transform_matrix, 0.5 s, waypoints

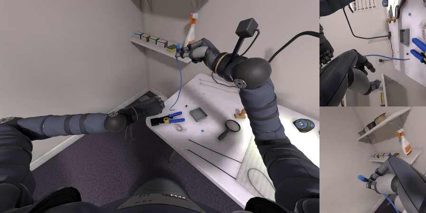R 522 -52 1156, 32 90 -31, 94 -24 25, 0, tips 15 40 126, 18 52 126, 6 45 63, -10 44 56, -22 42 50. L 482 28 929, 88 -19 -44, 8 96 -27, 11, tips 15 -29 124, 15 -65 125, 6 -43 74, -10 -40 66, -21 -39 60. Base. Head 2 50. Camera 127 3 1323, 65 3 -76, 4 -100 0
right matrix: -0.147 0.938 0.315 0.522 0.371 -0.243 0.896 -0.052 0.917 0.249 -0.312 1.156; gripper: 0.000; thumb: 0.015 0.040 0.126; index: 0.018 0.052 0.126; middle: 0.006 0.045 0.063; ring: -0.010 0.044 0.056; little: -0.022 0.042 0.050
left matrix: -0.471 0.077 0.879 0.482 -0.201 0.961 -0.192 0.028 -0.859 -0.267 -0.437 0.929; gripper: 0.011; thumb: 0.015 -0.029 0.124; index: 0.015 -0.065 0.125; middle: 0.006 -0.043 0.074; ring: -0.010 -0.040 0.066; little: -0.021 -0.039 0.060
base: 0.000 0.000 0.000
head: 0.042 0.865

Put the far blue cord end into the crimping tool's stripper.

right matrix: 0.120 0.877 0.466 0.544 0.229 -0.481 0.846 -0.032 0.966 0.005 -0.259 1.259; thumb: 0.018 0.055 0.121; index: 0.019 0.038 0.121; ring: -0.011 0.044 0.056
left matrix: -0.522 -0.258 0.813 0.471 -0.226 0.961 0.161 -0.033 -0.823 -0.100 -0.559 0.922; index: 0.015 -0.065 0.126; little: -0.021 -0.039 0.059
